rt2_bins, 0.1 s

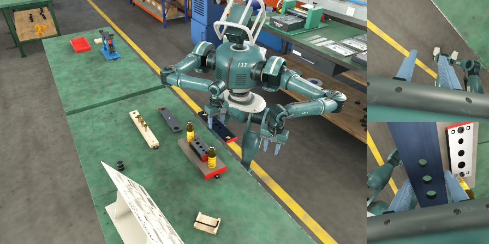R 393 61 184, 0 0 -100, 87 -49 0, 56. L 401 349 150, 0 0 -100, 3 -100 0, 40. Base. Camera 1413 579 1067, -65 -46 -61, -55 83 -4

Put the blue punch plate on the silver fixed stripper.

0 138 122 128 125 124 128 149 128 128 128 128 128 128 163 128 128 128
